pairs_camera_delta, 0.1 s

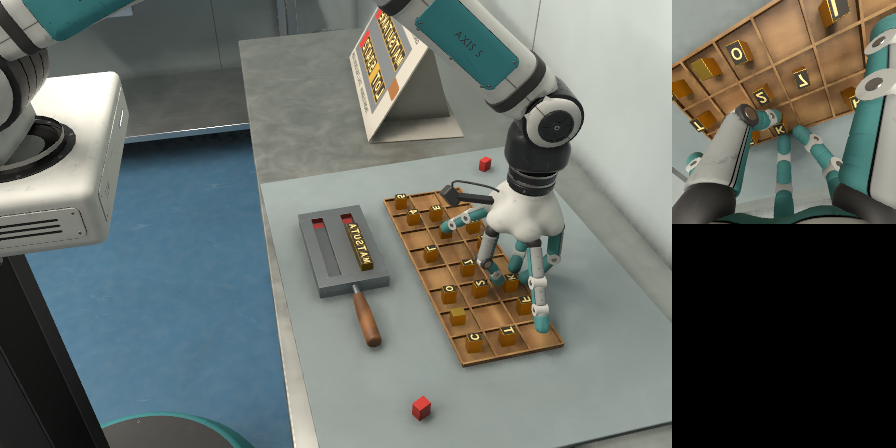R 247 69 900, 0 80 60, 91 -24 33, 23, tips 0 -19 147, 112 -36 129, 11 16 146, -12 16 147, -111 -36 131. Base. Camera 656, -4 -79 -61

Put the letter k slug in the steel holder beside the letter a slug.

position x=+1 y=+3 z=+1 rotation rx=+0.0 ry=+0.1 rz=-0.1 grip=-10 thumb thumb_x=+0 thumb_y=+6 thumb_z=+0 index index_x=+0 index_y=+0 index_z=+0 middle middle_x=-2 middle_y=-4 middle_z=+0 ring ring_x=+3 ring_y=-3 ring_z=+0 little little_x=-2 little_y=-1 little_z=-3 | base forward=+0 left=+0 turn_left=+0.0
